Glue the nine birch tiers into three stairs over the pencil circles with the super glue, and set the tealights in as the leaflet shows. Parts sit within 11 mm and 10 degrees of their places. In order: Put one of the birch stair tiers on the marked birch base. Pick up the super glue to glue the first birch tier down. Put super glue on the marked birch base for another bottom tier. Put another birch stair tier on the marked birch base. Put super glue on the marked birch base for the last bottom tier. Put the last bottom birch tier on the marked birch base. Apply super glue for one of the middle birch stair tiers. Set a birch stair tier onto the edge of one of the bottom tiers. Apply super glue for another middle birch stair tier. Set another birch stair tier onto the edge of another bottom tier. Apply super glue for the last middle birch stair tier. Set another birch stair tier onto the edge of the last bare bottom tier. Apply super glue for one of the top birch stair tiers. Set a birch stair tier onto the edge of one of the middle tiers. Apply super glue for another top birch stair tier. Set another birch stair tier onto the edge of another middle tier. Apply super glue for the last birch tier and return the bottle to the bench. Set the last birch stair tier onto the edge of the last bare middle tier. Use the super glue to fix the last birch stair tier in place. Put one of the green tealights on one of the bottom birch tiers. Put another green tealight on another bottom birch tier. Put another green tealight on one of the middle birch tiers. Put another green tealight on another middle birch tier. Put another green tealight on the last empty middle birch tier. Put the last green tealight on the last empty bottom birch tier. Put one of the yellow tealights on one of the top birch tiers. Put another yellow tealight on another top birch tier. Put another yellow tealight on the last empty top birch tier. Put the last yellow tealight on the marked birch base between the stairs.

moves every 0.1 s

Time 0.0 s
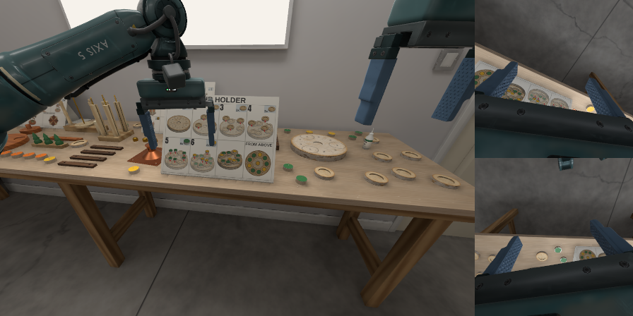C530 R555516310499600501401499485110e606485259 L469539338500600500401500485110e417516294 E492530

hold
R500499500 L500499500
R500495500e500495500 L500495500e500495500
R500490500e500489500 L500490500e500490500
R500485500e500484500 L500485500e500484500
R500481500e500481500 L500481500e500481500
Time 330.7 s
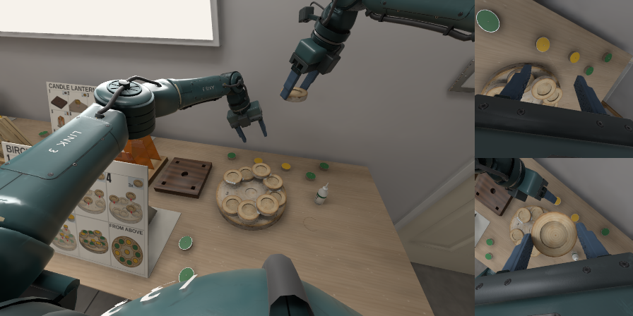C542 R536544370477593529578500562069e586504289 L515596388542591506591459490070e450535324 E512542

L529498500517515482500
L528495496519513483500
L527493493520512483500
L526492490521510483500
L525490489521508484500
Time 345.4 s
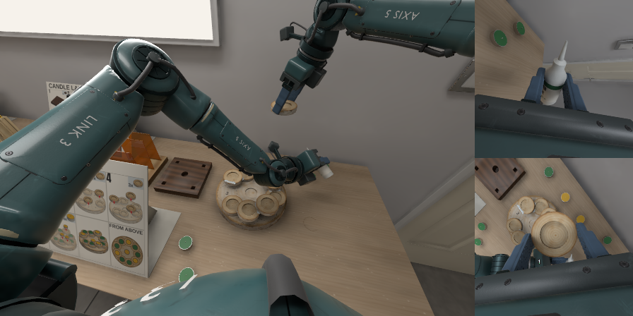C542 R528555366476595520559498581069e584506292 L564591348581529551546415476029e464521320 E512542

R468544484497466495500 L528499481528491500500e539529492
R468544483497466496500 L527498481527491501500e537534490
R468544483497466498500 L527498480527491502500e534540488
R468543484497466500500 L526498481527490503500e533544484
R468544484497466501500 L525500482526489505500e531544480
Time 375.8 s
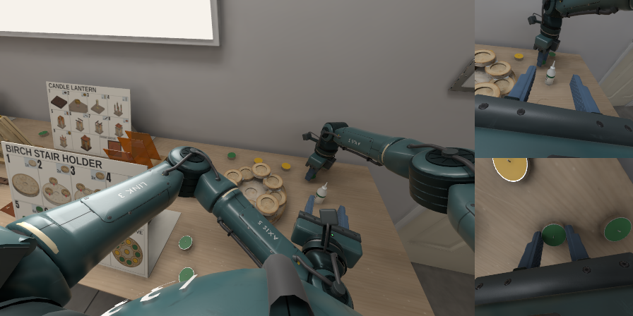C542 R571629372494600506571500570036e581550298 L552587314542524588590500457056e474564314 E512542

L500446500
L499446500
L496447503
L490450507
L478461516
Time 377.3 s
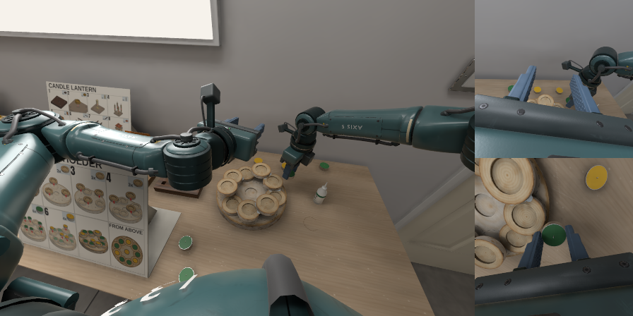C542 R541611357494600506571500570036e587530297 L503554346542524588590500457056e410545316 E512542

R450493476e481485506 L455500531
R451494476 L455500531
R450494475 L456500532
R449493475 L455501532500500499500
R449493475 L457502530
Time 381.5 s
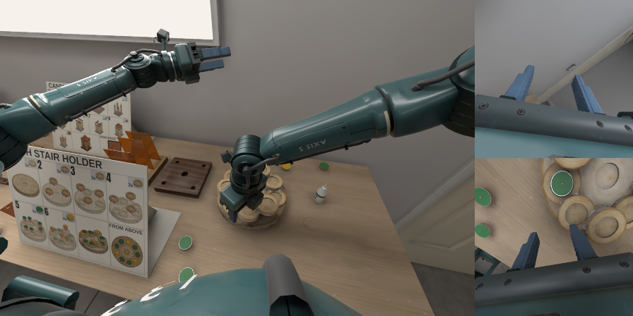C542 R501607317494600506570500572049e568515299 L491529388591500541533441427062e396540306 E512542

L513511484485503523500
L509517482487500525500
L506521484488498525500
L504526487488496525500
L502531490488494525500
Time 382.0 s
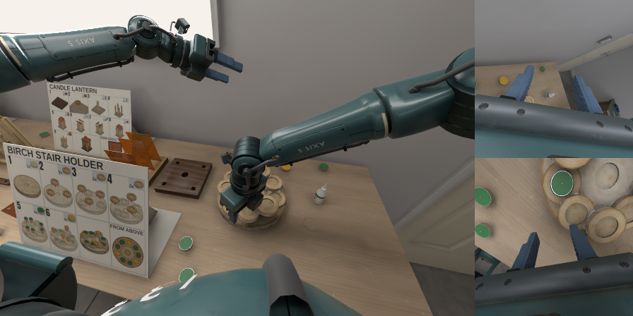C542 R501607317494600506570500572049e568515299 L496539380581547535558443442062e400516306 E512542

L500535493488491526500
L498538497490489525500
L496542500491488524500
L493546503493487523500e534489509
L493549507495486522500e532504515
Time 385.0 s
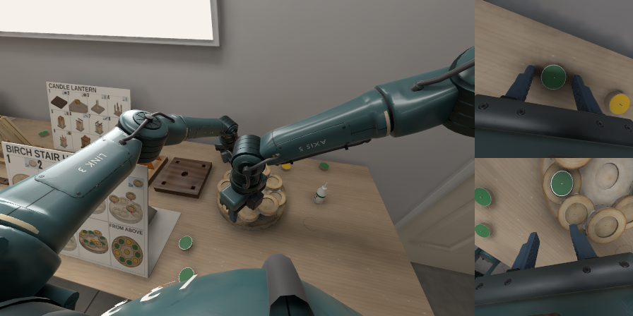C542 R501606317494600506570500572049e569515299 L490631401503593537600500491056e452549323 E512542

L500500500
hold
hold
hold
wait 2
R487503497503500503500 L500483499
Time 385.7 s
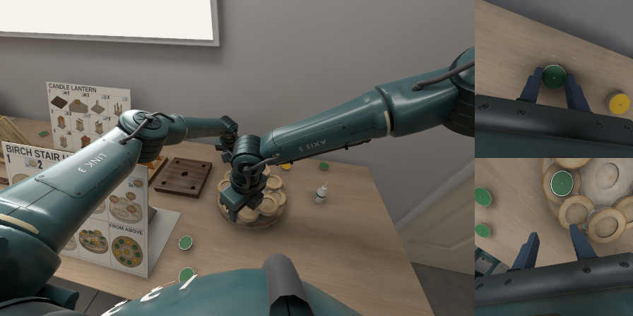C542 R501606317494600506570500572049e569515299 L490631402503593537600500491036e452549323 E512542

R473507493506500506500 L501466498499502501500
R461510488509500508500 L503455493498511504500
R454511487511500510513 L508458486496521508500
R451511487511501511500 L511469481494527511500
R451512486511501511500e471521505 L514481478493531512500
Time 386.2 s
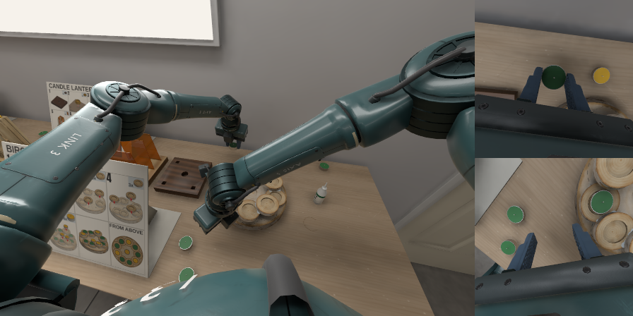C542 R482611312479595521570499571062e555516300 L494612397503595532594509466036e447536325 E512542

R452513486511500511500e481543508 L514491478493533511500
R454514488510500511500e487554507 L514495479493533510500
R466517491508501508500e489552504 L514498478493533510500
R479518495505501505500e493543500 L514498478493533509500
R491512498e498526499 L514499478492534507500
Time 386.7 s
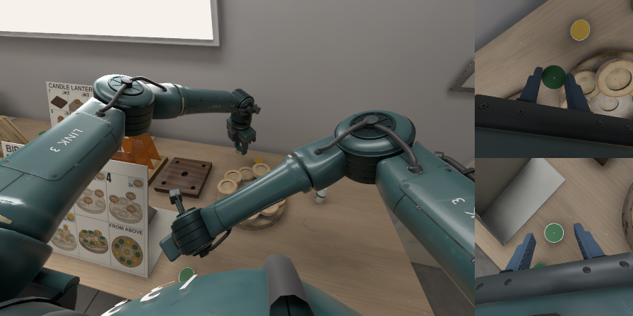C542 R462620305466587535571500570062e547539302 L501609385500598518555515418036e451533324 E512542

R498504500501500501500 L513500478492534506500
L513500478492534505500
L514500477492534505500
L514498478492534504500
L514498478491534503500
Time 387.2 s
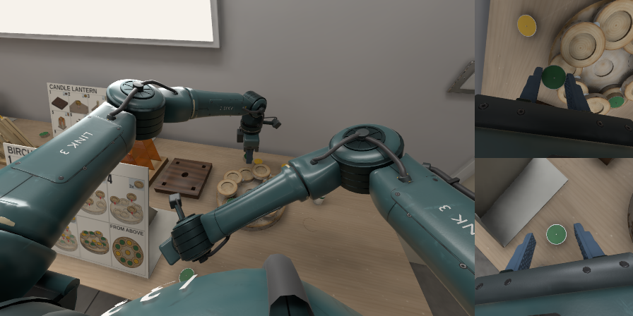C542 R462622305465587536571500570062e547543302 L509610374497600504496504400036e455535324 E512542

L513499478491534502500
L513499478491534500500
L513499478491534499500
L514499478491534499500
L514499478491534498500
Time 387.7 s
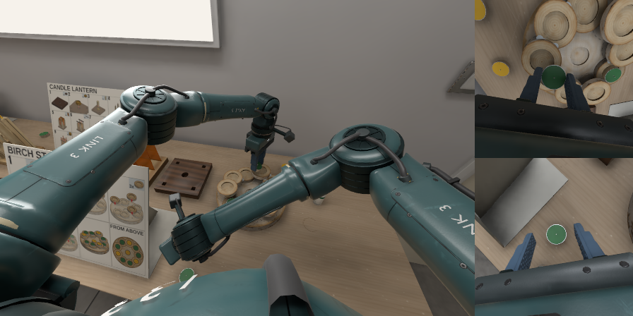C542 R462622305465587536571500570062e547543302 L516609362495599490439489422036e461538323 E512542

L514498478490534497500
L513498478490533496500
L514499478490533495500
L514499478490533494500
L514500478489533493500
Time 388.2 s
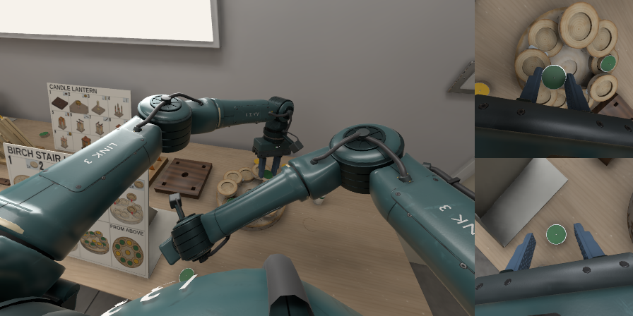C542 R462622306465587536571500570062e547543302 L523608351493597476405486473036e468541321 E512542

L513501478489533492500
L513503479490531492500
L511509483492526493500
L508512487494518494500
L504509493497510496500
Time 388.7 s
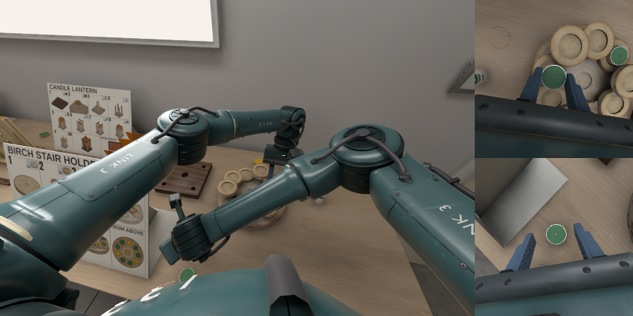C542 R462622306465587536571500570062e547543302 L529611342490593465402497521036e475546318 E512542

hold
hold
hold
R500510500e502514499 L500509501
R500519500e503527497 L500518501
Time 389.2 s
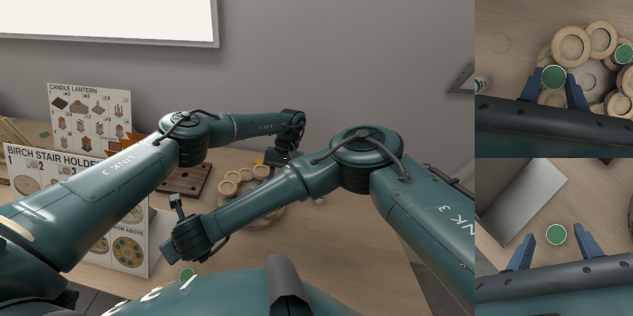C542 R462623306465587536571500570062e547545302 L530613341490593464404500527036e475547318 E512542

R500522500 L501522501
R500517501 L501519501
R500510500 L500515500
L500509500
L500505500
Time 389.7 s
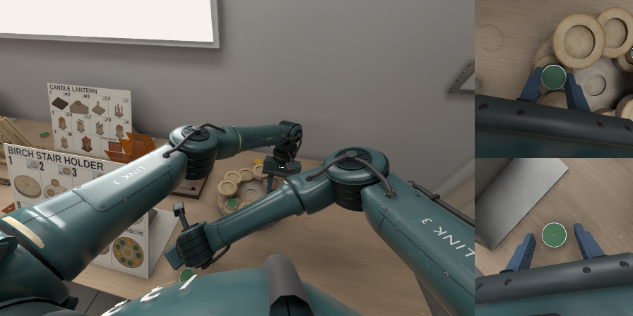C542 R462631306465587536571500570062e548552301 L530622341490593464404500527036e479552315 E512542

hold
hold
R500500500500500500463
hold
hold
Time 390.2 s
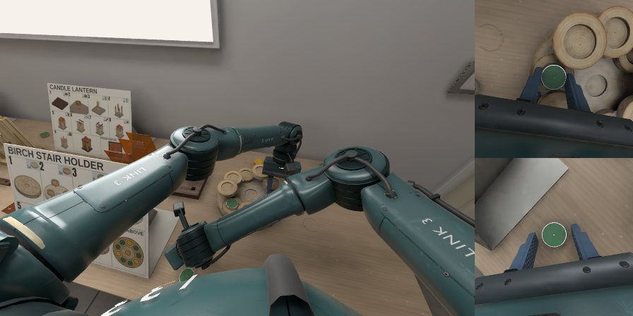C542 R462630306465587536571500570049e548552301 L530623341490593464404500527036e479552315 E512542

hold
hold
hold
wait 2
L500500500500500500514
L500500500500500500513
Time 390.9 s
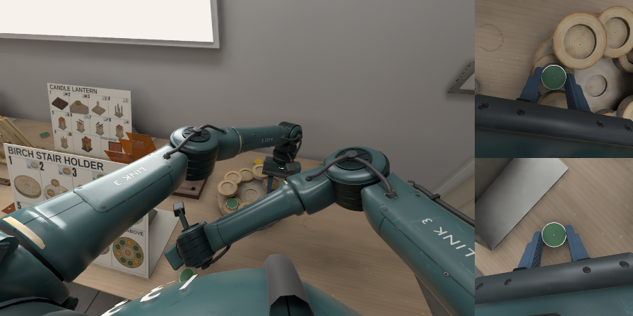C542 R462630306465587536571500570036e548552301 L530623341490593464404500527040e479552315 E512542

hold
hold
R501492501500499500500 L496493501
R504478502500497500500 L489481502
R513471506499493499500 L477475505
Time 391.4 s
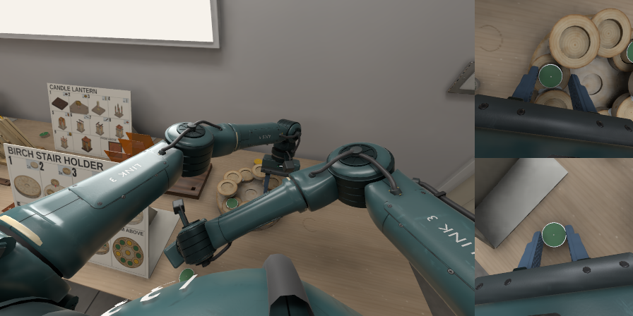C542 R462628306465587535570500571036e549550301 L529621341490593464404500527049e475550317 E512542

R524473510498488498500 L463479508
R531478514498484497500 L452485511499500500500
R533484515498482498500 L448489512
R533488514498482498500 L448490511
R533490515499482499500e533474494 L449491511
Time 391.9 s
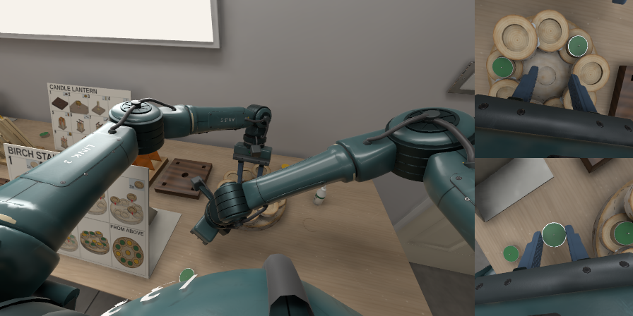C542 R477616313460589522548500588036e567535302 L504611346491593464404500527049e450544324 E512542

R533490515499482500500e531478492 L450491511e459490500
R532489514499482500500e533487491 L452491511
R533489514500482501500 L460492509
R533491514500481501500 L473496505
R533491515500481502500 L485498503
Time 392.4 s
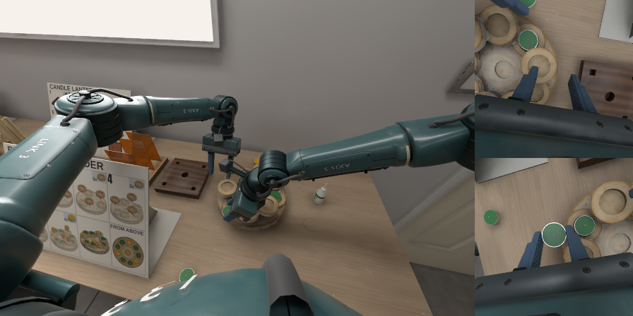C542 R494610321454588508517500598036e585530298 L483607350491593464404501527049e432540323 E512542

R532493514500481503500
R528499512500484502500
R521507509501488502500
R512509505501493501500
hold
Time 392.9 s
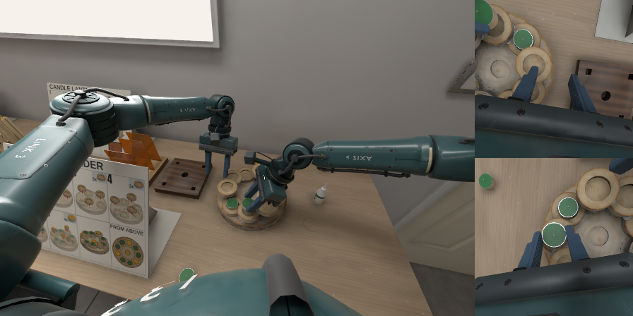C542 R507610326450586496493500600036e596538293 L481607351490593464404500527049e431539323 E512542

R501501500500499500500
hold
hold
hold
R500510501
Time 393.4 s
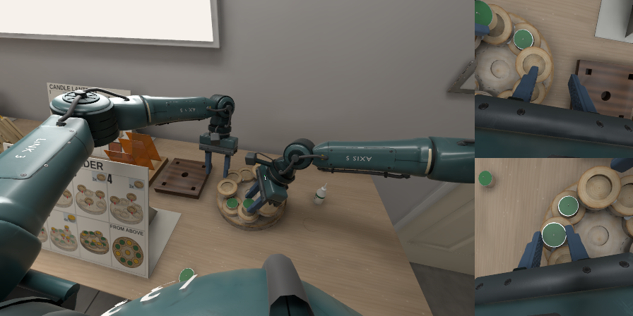C542 R507610327450586496492500600036e596538293 L481607351490593464404500527049e431539323 E512542

R499520501
R499520501
R500512501
R500506500
hold
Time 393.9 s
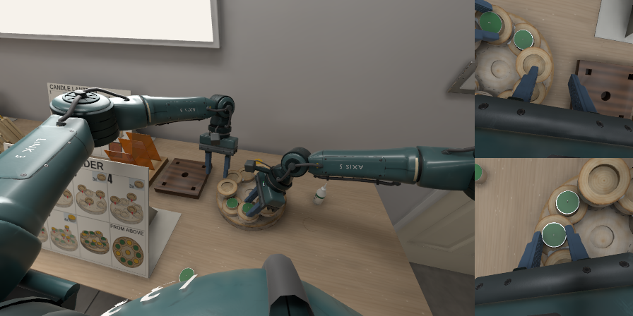C542 R507617327450586496492500600036e595543294 L481607351490593464404500527049e431540323 E512542

hold
R501502500
R501501500500500499514
R500501500500500499513
hold
hold
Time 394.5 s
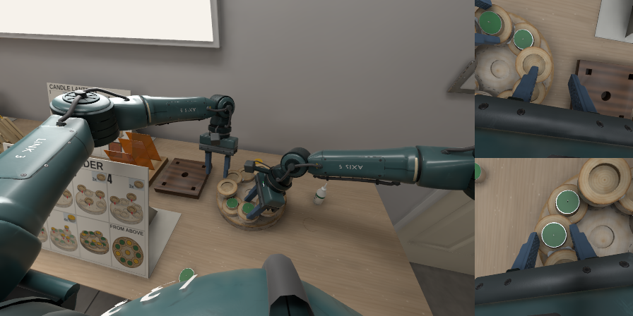C542 R507617327450587496492500600049e595542293 L481607351490593464404500527049e431539323 E512542

hold
hold
R508491507500502500500 L497501488501501500500
R516483515500505500500 L494501475
R523478523500507500500 L490502463502502499500
R526480527499508500500 L489503455502503499513
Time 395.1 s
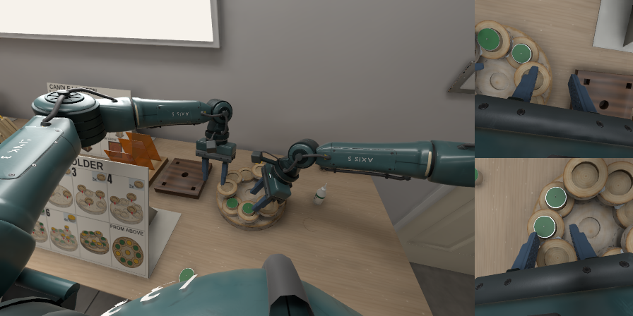C542 R513611333450587499498500600049e598540292 L479607342490593466404500528049e423539321 E512542

R523484525500507500500 L488503450502504499500
R517490517500505500500 L488503450502504499500
R508495508500503500500 L488503450502504499500e474497489
R503498503 L488503450502504499500e477498489
L488502450501504499500e480498490
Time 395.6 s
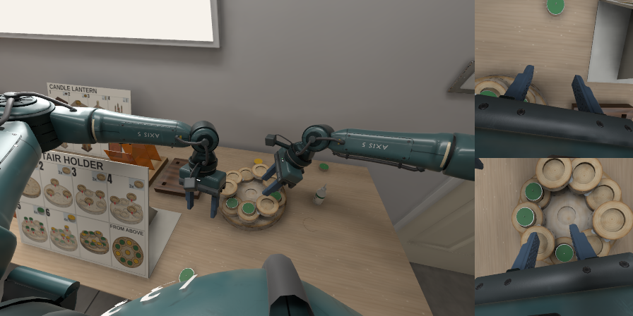C542 R520606340450587503506500600049e601538290 L473609316489595471407500535062e409538315 E512542

L488503450501503499500
L488505450502503500500
L488508452502504500500
L489516457501504499500
L491525464501503499500
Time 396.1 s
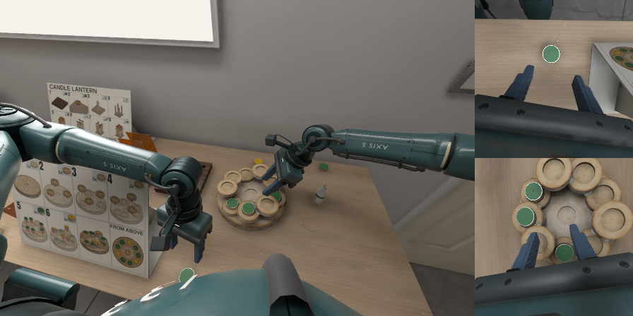C542 R520606340450587503506500600049e601538290 L468613291489596476409500542062e402541311 E512542

L495529477
L498525491
L500515499
L500506500e503501501
Le502496502
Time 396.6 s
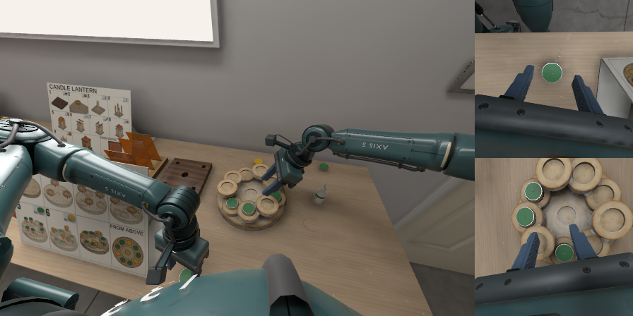C542 R520606340450587503506500600049e601538290 L467623284489597476410500543062e403547311 E512542

hold
hold
L501509499
L501518499
L501521500
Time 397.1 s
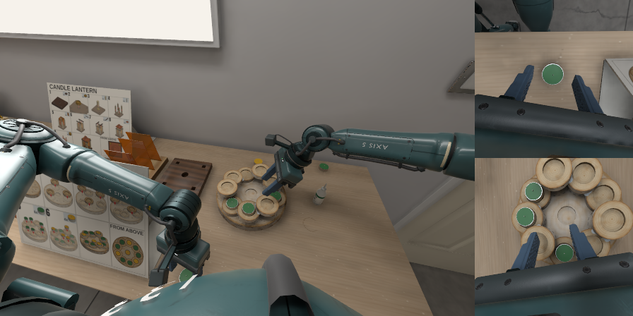C542 R520606340450587503506500600049e601538290 L467627284489597476410500543062e404548312 E512542

L501517501
L500510500
hold
hold
L500499500500500500463
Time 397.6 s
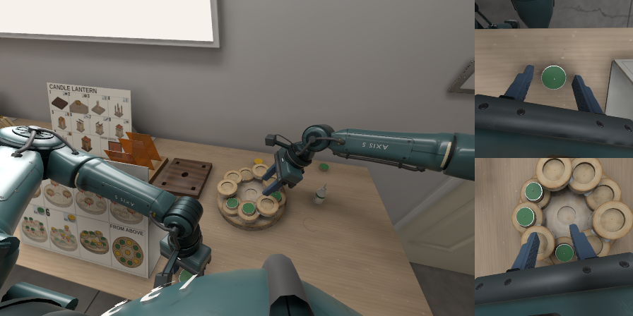C542 R520606340450587503506500600049e601538290 L467631284489597476410500543062e405551312 E512542

hold
hold
hold
hold
hold
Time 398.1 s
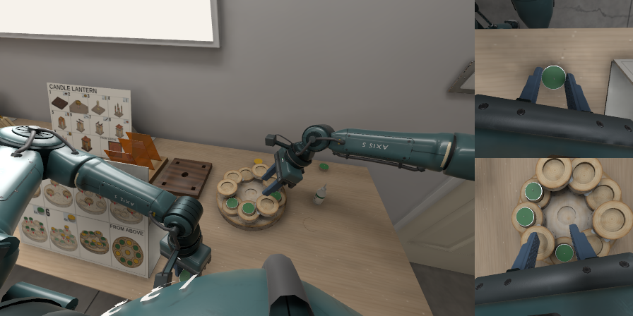C542 R520606340450587503506500600049e601538290 L467631284489596476410500543036e405551312 E512542

hold
hold
R511502507499506498500 L501484501
R524504515498514496500 L502466502
R537506524497521495500e505490496 L508455508501497500500e497487499
R543507529497525494513 L515456516501494500500e504475505
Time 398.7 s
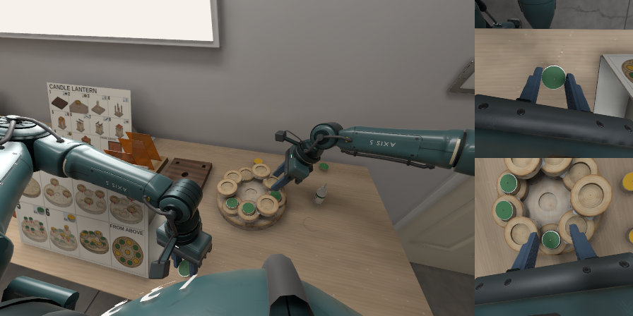C542 R531608348456589510528503596049e602536289 L469617287490597477408500540036e403546312 E512542

R547508532498528494500 L525467527500490500500
R548507532499528495500 L534480537500487500500
R549508531500529496500 L538491541500485500500
R548507532501529497500 L539496542501485500500
R548507531502528498500 L539498542502485499500
